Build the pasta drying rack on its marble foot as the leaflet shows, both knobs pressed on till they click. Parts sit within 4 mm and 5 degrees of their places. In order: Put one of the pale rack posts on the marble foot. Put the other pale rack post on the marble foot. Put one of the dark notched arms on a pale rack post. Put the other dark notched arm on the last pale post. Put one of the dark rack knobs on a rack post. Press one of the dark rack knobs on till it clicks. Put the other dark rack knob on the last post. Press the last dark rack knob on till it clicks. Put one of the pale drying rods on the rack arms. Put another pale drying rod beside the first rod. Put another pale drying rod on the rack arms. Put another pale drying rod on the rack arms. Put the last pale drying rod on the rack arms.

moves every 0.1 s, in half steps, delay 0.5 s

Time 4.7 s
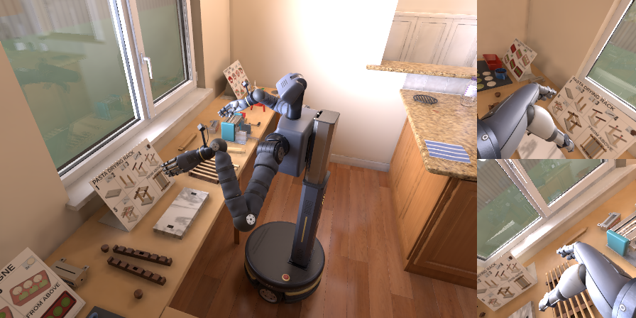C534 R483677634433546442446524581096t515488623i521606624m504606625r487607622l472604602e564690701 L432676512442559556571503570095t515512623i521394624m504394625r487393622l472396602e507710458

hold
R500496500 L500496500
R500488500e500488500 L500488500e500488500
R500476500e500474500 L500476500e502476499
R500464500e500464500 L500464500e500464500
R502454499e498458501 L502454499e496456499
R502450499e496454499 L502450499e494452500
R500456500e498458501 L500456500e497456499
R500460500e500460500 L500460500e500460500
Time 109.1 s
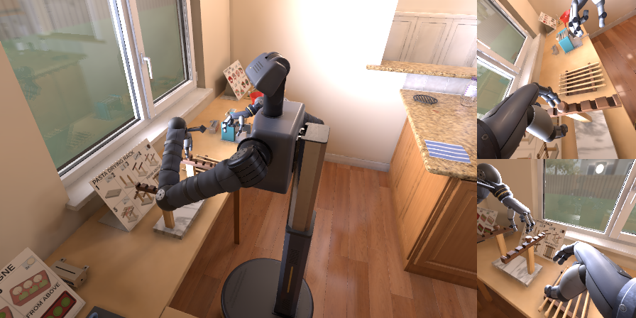C534 R491683591470581449405475516053t515512624i524581625m506581626r490540566l479539560e602673587 L441683545499600500502500400045t515483624i524423625m506423625r490460566l479461559e437674451

R428452532538502506500 L530402482e477410499
R443456531533504504500 L534406481e484416501
R457462529527504504500 L535414478498500501500e488418502
R469472521520502504500e476448516 L533426479e491420497
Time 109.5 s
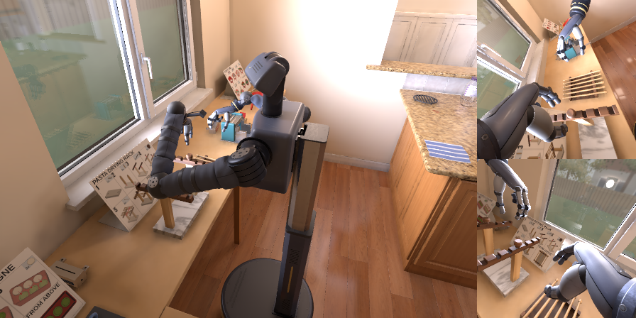C534 R474679595470588463405470504053t515512624i524581625m506581626r490540566l479539560e588665607 L443666544500600502502502400045t515483624i524423625m506423625r490460566l479461559e431662454

R479480513514502504500e484460509 L528440482498500501500e497436497
R492490507507502502500 L521456487498500501500
R499500503 L515474489
L507486496
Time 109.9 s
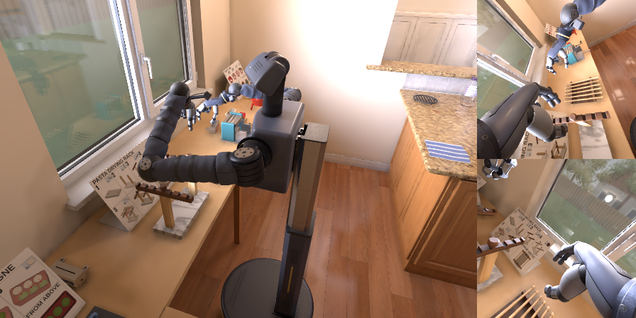C534 R457669603468594489406467495053t515512624i524581625m506581626r490540566l479539560e575644620 L450643540500600502502502400045t515483624i524423625m506423625r490460566l479461559e426643454

hold
hold
hold
hold
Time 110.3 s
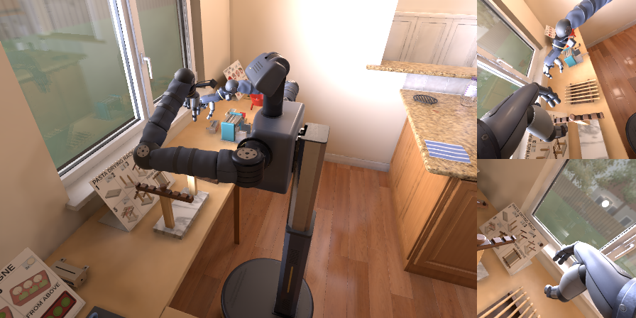C534 R454666606466594497406466493053t515512624i524581625m506581626r490540566l479539560e571636623 L455632537499600500502500400045t515483624i524423625m506423625r490460566l479461559e425630454

B500500504
B500500512
B500500521
B500500530
R496498495 B500500538
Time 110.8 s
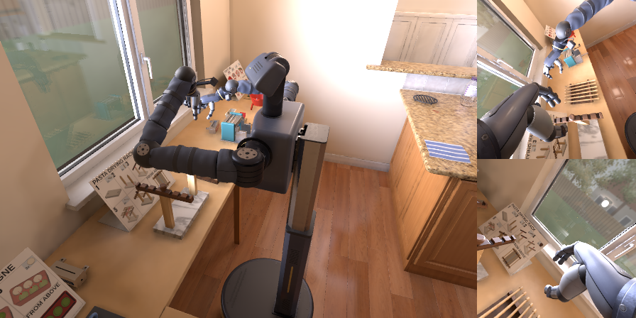C534 R453666606466594497406466493053t515512624i524581625m506581626r490540566l479539560e571636623 L456631536500600500502500400045t515483624i524423625m506423625r490460566l479461559e425628454

L499500496 B500500545
B500500552
B500500558
B500500564
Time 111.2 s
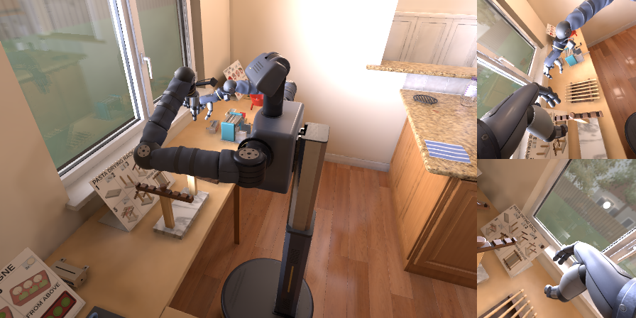C534 R450666604466594496407466490053t515512624i524581625m506581626r490540566l479539560e567636624 L455631534499600500505500400045t515483624i524423625m506423625r490460566l479461559e426628450

R499500498 B500500569
L501500496 B500500574
B500500578
B500500581
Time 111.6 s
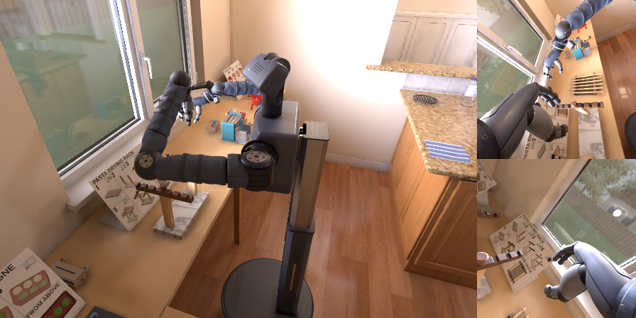C534 R437666593467594493408466480053t515512624i524581625m506581626r490540566l479539560e548635626 L450631523500600500516500401045t515483624i524423625m506423625r490460566l479461559e432629436

B500500583
B500500584
B500500585
R501500497 B500500584
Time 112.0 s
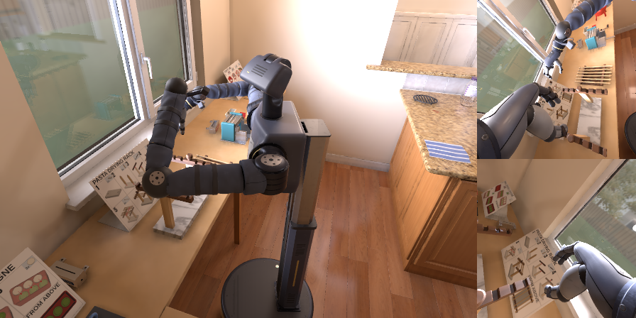C534 R418666570469594486414466463053t515512624i524581625m506581626r490540566l479539560e520635624 L444631505500600500535500406045t515483624i524423625m506423625r490460566l479461559e444629414

B500500582
B500500579
B500500577
R501498502 B500500573
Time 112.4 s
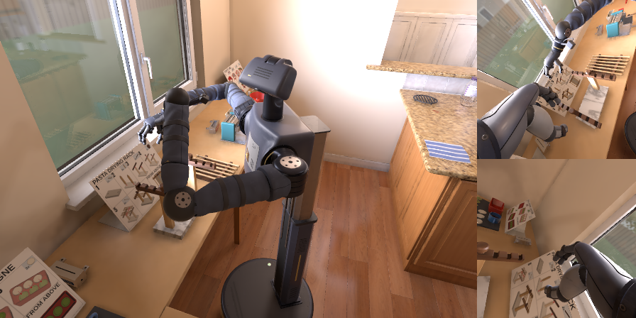C534 R400666533474594478427466441053t515512624i524581625m506581626r490540566l479539560e487635615 L443631477500600500559500419045t515483624i524423625m506423625r490460566l479461559e465629392

B500500567
B500500561
B500500555
B500500549
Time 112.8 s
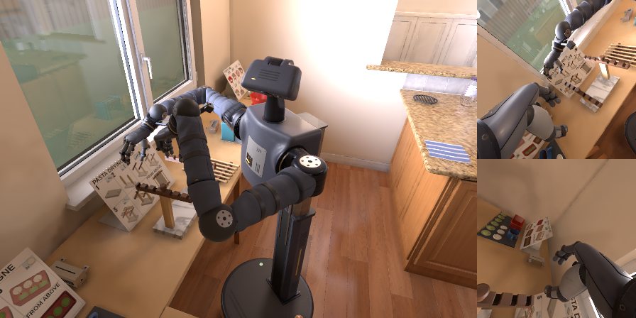C534 R393666497480594473444466425053t515512624i524581625m506581626r490540566l479539560e457635597 L448631453500600500577500436045t515483624i524423625m506423625r490460566l479461559e490629376

R501500502 L499500503 B500500541
R501500504 B500500533
B500500525
B500500516
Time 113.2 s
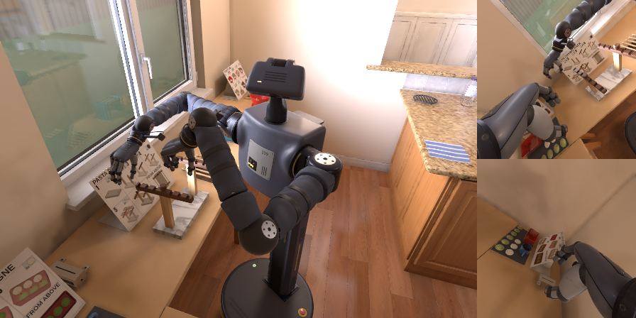C534 R394666466486594469460466415053t515512624i524581625m506581626r490540566l479539560e436635577 L456631434500600500588500453045t515483624i524423625m506423625r490460566l479461559e513629368

R499500503 L499498503 B500500508
B497500501
R499500503 B490500498
B481500495
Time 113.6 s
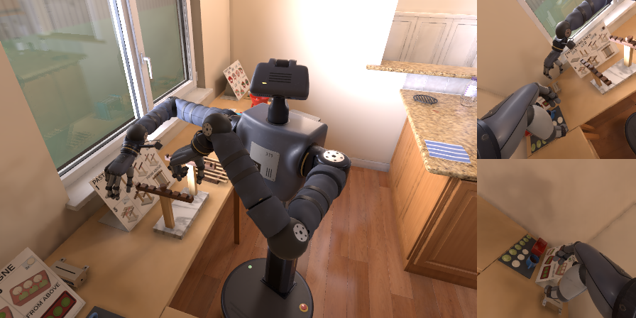C534 R398666448490594468472466410053t515512624i524581625m506581626r490540566l479539560e425635563 L464631424500600500594500465045t515483624i524423625m506423625r490460566l479461559e528629365

L506498506 B473500493
B464500492
B456501490
B449501489
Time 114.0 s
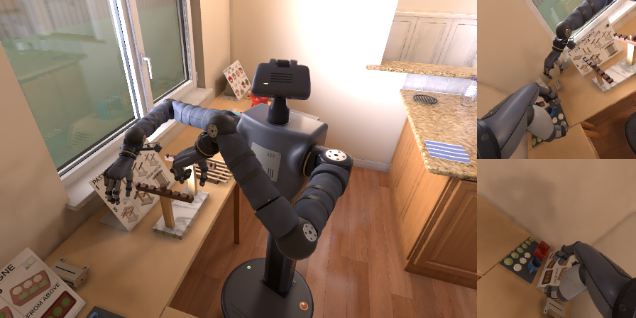C534 R399666444491594467474466410053t515512624i524581625m506581626r490540566l479539560e423636560 L465631422500600500595500468045t515483624i524423625m506423625r490460566l479461559e532628365

B444501488
B439501489
B435501487
B431501486
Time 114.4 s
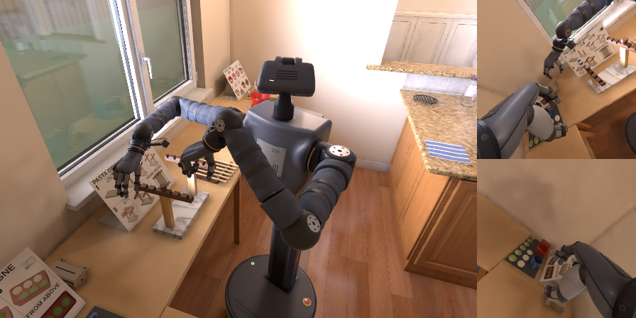C534 R405666454490594467473466410053t515512624i524581625m506581626r490540566l479539560e432636570 L471631431500600500594500466045t515483624i524423625m506423625r490460566l479461559e537628374

B429501485
B429501485
B430501486
B431501486
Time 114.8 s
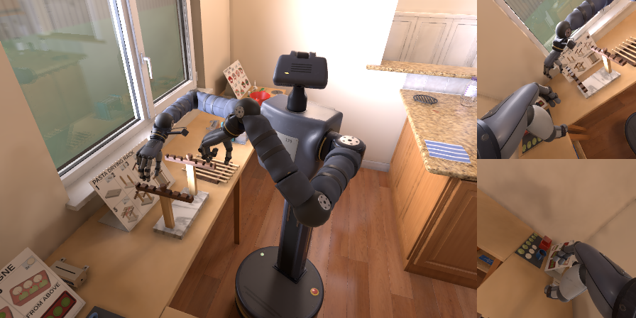C534 R419666477489594468469466411053t515512624i524581625m506581626r490540566l479539560e451636592 L485631452500600500593500463045t515483624i524423625m506423625r490460566l479461559e548628392

B434501486
B438501487
B443501488
B449501490
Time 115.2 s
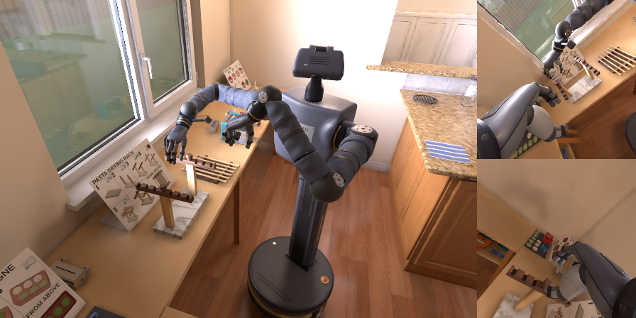C534 R439666506488594468466466413053t515512624i524581625m506581626r490540566l479539560e475636619 L504631477500600500591500459045t515483624i524423625m506423625r490460566l479461559e564628414

B456500491
B463500493
B471500494
B480500495
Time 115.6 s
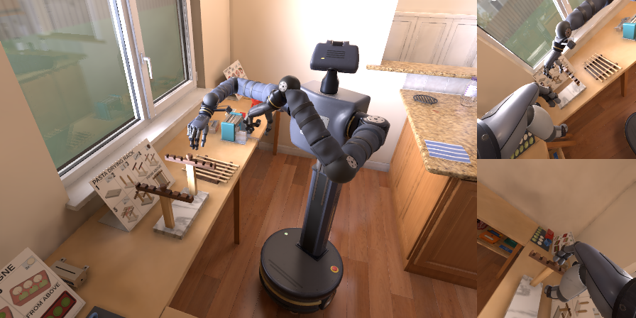C534 R459666531486594469462466414053t515512624i524581625m506581626r490540566l479539560e500636643 L522631501500600500589500455045t515483624i524423625m506423625r490460566l479461559e580628435

B489500497
hold
hold
hold
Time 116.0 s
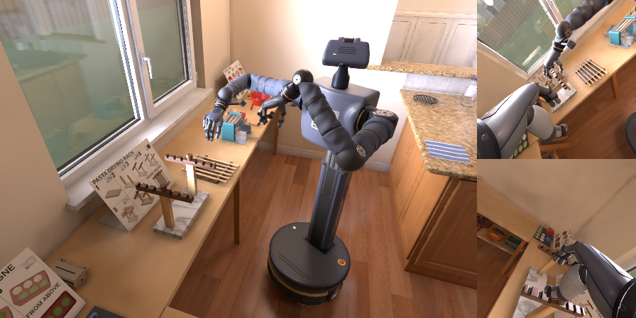C534 R474666548485594469460466415053t515512624i524581625m506581626r490540566l479539560e517636658 L536630516500600499588500452045t515483624i524423625m506423625r490460566l479461559e592628448

hold
hold
R502486525t500503500i500497500m500496500
R497480547t500512500i500488500m500488500
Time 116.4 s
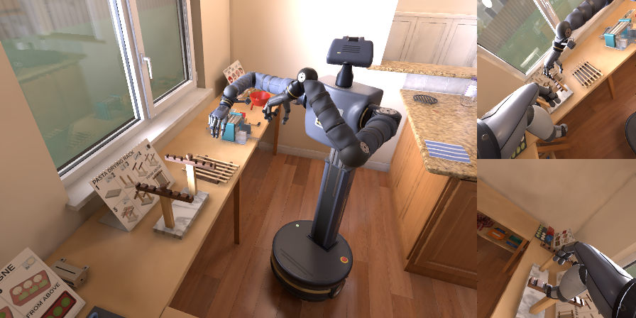C534 R478666553485594469459466416053t515512624i524581625m506581626r490540566l479539560e522636663 L540630520499600499588500452045t515483624i524423625m506423625r490460566l479461559e595628452

R494500571t500512500i500488500m500488500
R493530589t500511500i500489500m500489500
R495554594t500503500e576600515
R496564590t500503500e578578512
